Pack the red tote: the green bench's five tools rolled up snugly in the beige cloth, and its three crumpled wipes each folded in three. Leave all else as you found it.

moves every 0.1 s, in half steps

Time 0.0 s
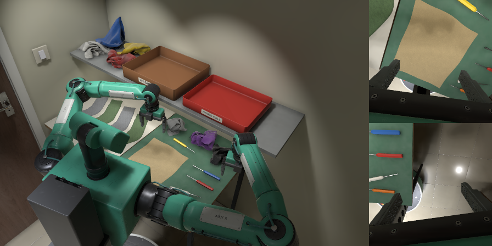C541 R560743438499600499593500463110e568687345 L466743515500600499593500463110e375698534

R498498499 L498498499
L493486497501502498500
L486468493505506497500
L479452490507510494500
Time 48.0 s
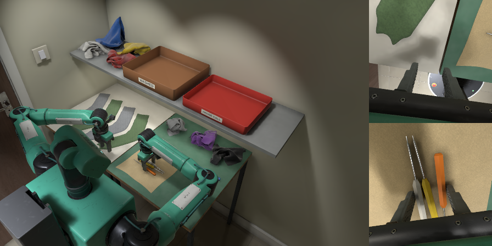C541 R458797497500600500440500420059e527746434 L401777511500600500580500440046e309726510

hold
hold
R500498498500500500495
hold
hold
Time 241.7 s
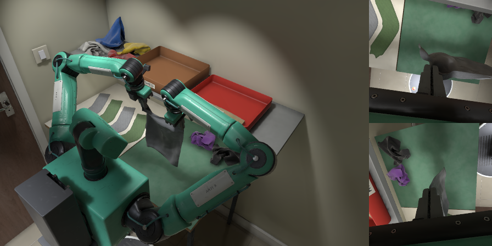C541 R501696466515597520442525423002e557657389 L460692497515597520579500439002e371661528

R500450498e500460502 L500450498e502460500
R499452496e500460502 L500452498e500460502
R498458499e500460502 L498458499e500462502
R498460499e500462502 L497460497e500464502
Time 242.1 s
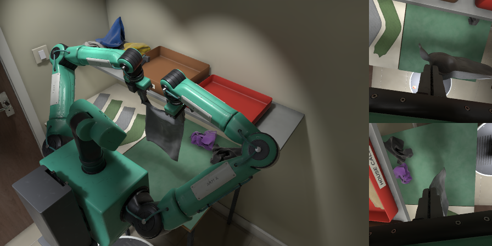C541 R501686466515597520442525423002e557648389 L460682497515597520579500439002e371652527

R500460498e500464502 L500460498e500464502
R500462498e502464501 L500462498e500464502
R500460498e500462502 L499460496e500464502
R499460496e500464502 L499460496e500464502
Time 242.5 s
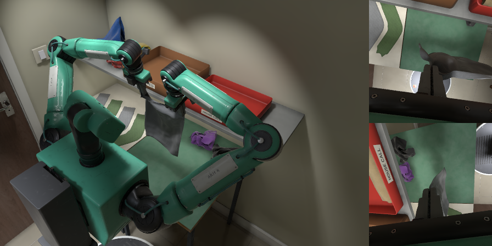C541 R501677466515597520442525423002e557639389 L460674497515597520579500439002e371643527

R497462497e501464504 L500462498e500464502
R498462499e503464503 L500462498e500464502
R500458498e500462502 L498458499e500464502
R500458498e500462502 L498458499e500464502
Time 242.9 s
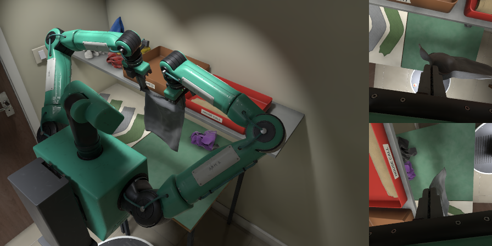C541 R501669466515597520442525423002e557631389 L460665497515597520579500439002e371635527

R500460498e500462502 L499460496e500464502
R498460499e500464502 L499460496e500464502
R497462497e503466503 L500462498e500466502
R499462496e503464503 L500462498e501466504
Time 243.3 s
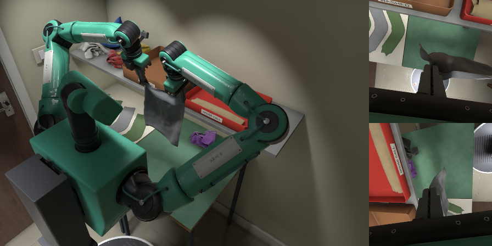C541 R501660466515597520442525423002e557622389 L460657497515597520579500439002e371626527

R500458498e500460502 L500458498e500462502
R500458498e500460502 L497458497e500462502
R497460497e500462502 L497460497e500462502
R497460497e500462502 L500460498e500462502
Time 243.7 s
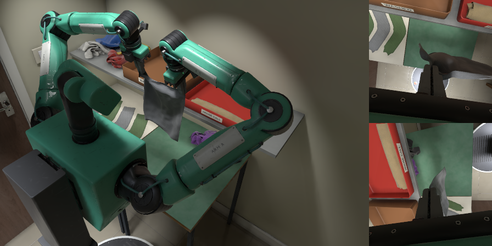C541 R501651466515597520442525423002e557613389 L460648497515597520579500439002e371617527

R500460498e501462504 L500460498e500462502
R500458498e501462504 L500458498e500462502
R500460498e500462502 L500460498e500464502
R498458499e500462502 L497458497e500464502
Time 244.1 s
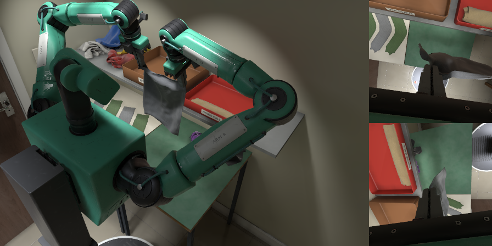C541 R501643466515597520442525423002e557605389 L460639497515597520579500439002e371609527

R497460497e501464504 L497460497e500464502
R499460496e502464501 L499460496e500464502
R500460498e500464502 L500458498e502464501
R500462498e500464502 L500462498e500464502
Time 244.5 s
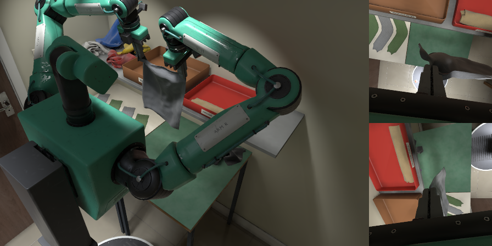C541 R501634466515597520442525423002e557596389 L460631497515597520579500439002e372600527

R499460496e500464502 L499462496e500464502
R497460497e500464502 L497460497e500464502
R498460499e501464504 L497460497e500464502
R498462499e503464503 L500462498e501464504
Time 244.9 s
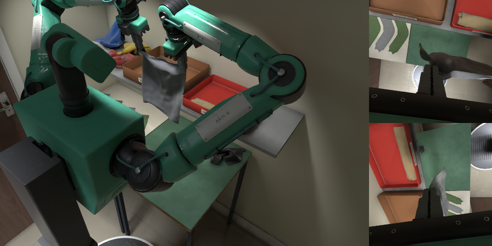C541 R501626466515597520442525423002e557588389 L460622497515597520579500439002e371592527

R500460498e502462501 L500460498e501464504
R499460496e500462502 L500458498e500462502
R499460496e500462502 L499460496e500464502
R499466496e503464503 L497466497e501466504
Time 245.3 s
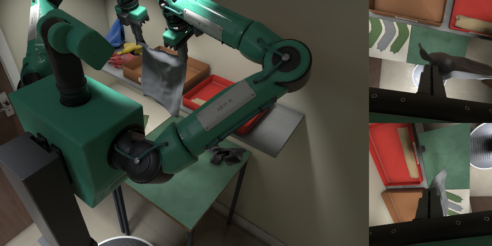C541 R501617466515597520442525423002e557579389 L460614497515597520579500439002e371583527

R498472499e503468503 L497472497e499468504
R498480499e503478503 L500480498e501478504
R500488498e503490503 L500486498e500490502
hold
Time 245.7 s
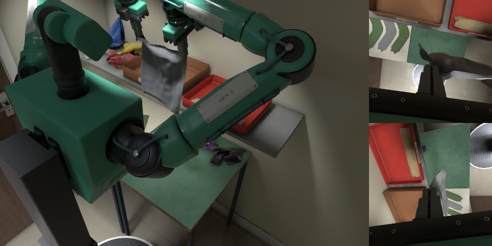C541 R501614466515597520442525423002e557574389 L460611497515597520579500439002e371578528

R499496496
hold
hold
hold
hold
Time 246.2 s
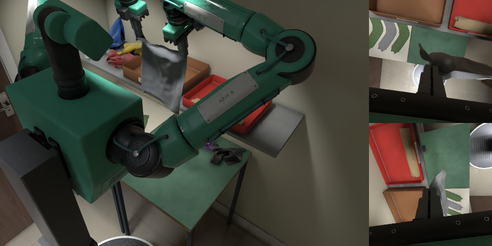C541 R501614466515597520442525423002e557574389 L460611497515597520579500439002e371577528

hold
hold
hold
R517500494503500503500 L517502492501502498500
R537504489504500507500 L537508489
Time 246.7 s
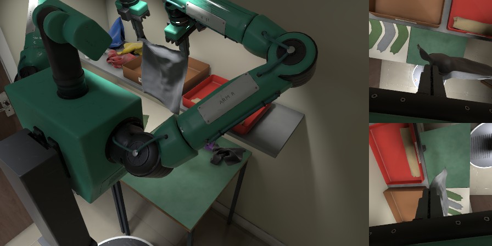C541 R503614466514597521441525423002e559575388 L462611497516597521579500439002e373577528

R550506486504500509500 L550510486502500500500
R555506487504500509500 L555510487
R555506489505500511500 L555510489501500498500
R553506492507500511500 L554510493e548494495
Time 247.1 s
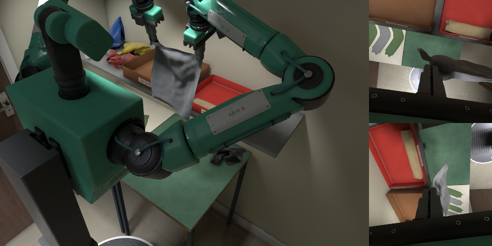C541 R516616464506597524440523424002e566583379 L475614495516596522579500439002e384576527

R552506496507500511500 L552512496501500498500
R555506497507500511500 L555512499503500497500
R560508500505500513500e520538462 L558512503
R561508504505500513500 L561512504501500498500
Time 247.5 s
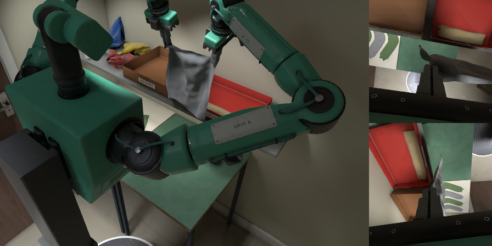C541 R529618464496596528438520424002e571592370 L488617495517596523579500439002e395575525

R560508509507500513500 L559512507501500498500
R558508511507500513500 L558514511503500497500
R557508513508500515500 L555512516
R553506516508500515500 L550512519501502498500
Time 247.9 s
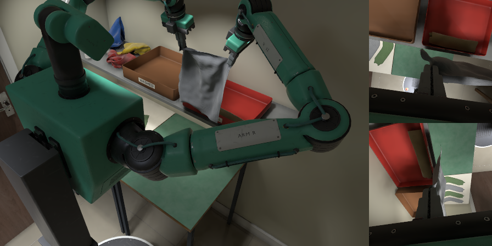C541 R542621467485593533436517425002e574601365 L502620498518595524579500439002e406577524

R551506523510498516500 L547510526503500495500e534510494
R549506532510498516500 L549510532e533510492
R550504538510498516500 L548508540503500497500
R551504543510498518500e505516523 L550508546503502497500
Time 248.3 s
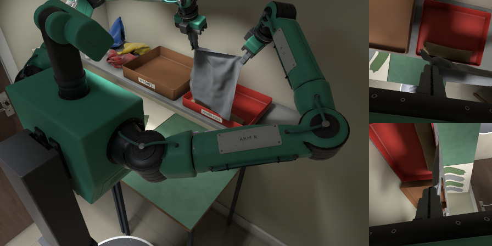C541 R554622474473588539435513425002e576607365 L513623506520594526579500439002e413579523

R551504550510498518500 L549508552
R550504554510500516500 L548508555503500497500
R548502555510500516500 L546508555
R546502555510498516500 L544508555503500497500
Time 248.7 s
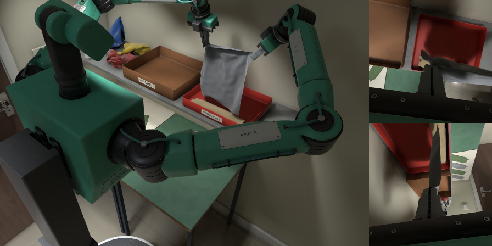C541 R566624486461580545434510425002e577610372 L525625518521594527579500439002e421584522

R543504553510498516500 L540508556503500497500
R541506552508498515500 L537508553503500497500
R538506547508500515500 L534510549503500497500
R535506543508500515500e494510555 L531512546
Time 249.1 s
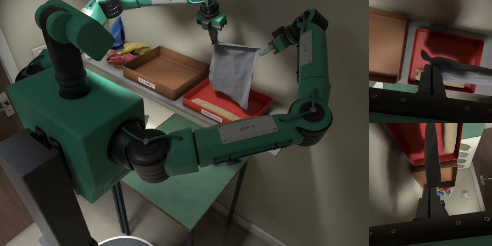C541 R576626498451572549435506425002e577614384 L534628529523593529579499439002e428588521

R532508540507498511500 L529514543504500499500
R530512538506498507500 L526516539505500497500
R527514535504500507500 L521520538
R524516531503500505500 L517520537
